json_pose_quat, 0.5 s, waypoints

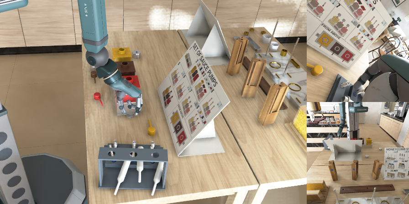R 273 -467 961, -11 -12 -99, 57 -82 3, 17, tips 15 24 124, 15 69 125, 7 43 74. Base. Camera -292 -1109 1723, 56 53 -64, 72 -69 7
{"arm": {"position": [0.273, -0.467, 0.961], "rotation": [0.039, 0.951, 0.298, -0.069], "gripper": 0.017, "thumb": [0.015, 0.024, 0.124], "index": [0.015, 0.069, 0.125], "middle": [0.007, 0.043, 0.074]}, "base": [0.000, 0.000, 0.000]}

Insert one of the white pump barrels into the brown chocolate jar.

{"arm": {"position": [0.254, -0.554, 0.870], "rotation": [0.088, 0.888, 0.407, -0.193]}}
